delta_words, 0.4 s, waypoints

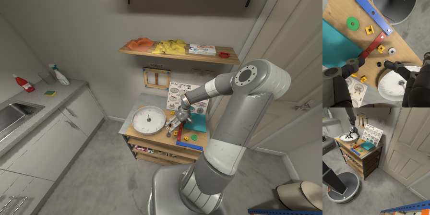R 161 754 499, -3 100 -2, -90 -3 -44, 50, tips 0 -43 169, 30 125 157, 0 30 160, -30 125 157. Base. Camera 1759, 0 74 67, 100 0 0

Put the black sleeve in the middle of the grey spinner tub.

R left 13 down 20 away 16 ccw 10 close 15t500510491i500500500m500495500r500500500
